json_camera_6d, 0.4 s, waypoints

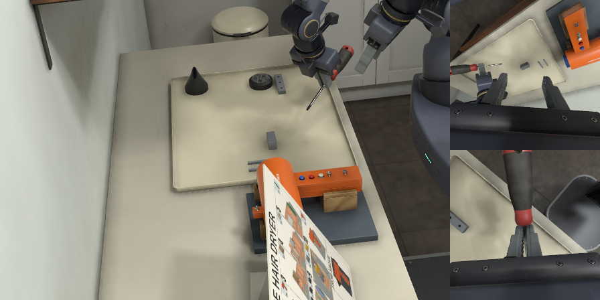R 246 -167 1842, 35 53 77, 75 33 -57, 5. L 292 -184 1529, -28 62 73, -54 53 -65, 56. Base. Camera 1810, -9 -81 -58
{"right": {"position": [0.246, -0.167, 1.842], "rotation": [0.558, -0.780, 0.283, 0.752, 0.331, -0.570], "gripper": 0.005}, "left": {"position": [0.292, -0.184, 1.529], "rotation": [0.790, 0.582, -0.190, -0.544, 0.526, -0.654], "gripper": 0.056}, "base": [0.000, 0.000, 0.000]}

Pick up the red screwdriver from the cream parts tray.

{"right": {"position": [0.249, -0.152, 1.787], "rotation": [0.675, -0.733, -0.084, 0.440, 0.492, -0.752], "gripper": 0.000}, "left": {"position": [0.292, -0.187, 1.531], "rotation": [0.792, 0.582, -0.182, -0.541, 0.532, -0.651], "gripper": 0.056}, "base": [0.000, 0.000, 0.000]}
